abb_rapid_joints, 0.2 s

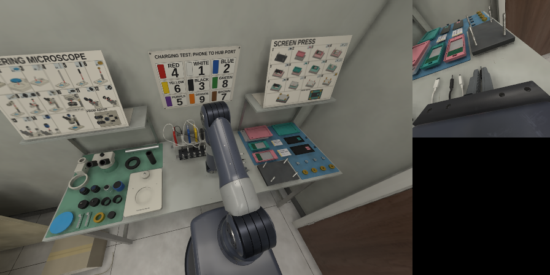R joints -4 70 106 -79 66 -4, 370 -178 15, -7 -91 -41, -100 8 0, 7. Torso joints 538. Base. Head -12 48. Camera 18 137 762, 65 -14 -74, -21 -98 0
MoveAbsJ [-4.2,70.3,105.6,-79.3,66.4,-4.5], vmax, fine, tool0;
g_MoveTo 7.0;
Set_torso [538.2];
Set_base [0.0,0.0,0.0];
Set_head [-12.0,48.1];

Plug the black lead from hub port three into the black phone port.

MoveAbsJ [-4.4,69.4,106.1,-79.0,66.2,-4.9], vmax, fine, tool0;
g_MoveTo 0.0;
Set_base [0.1,-0.1,0.0];
Set_head [-12.1,48.1];
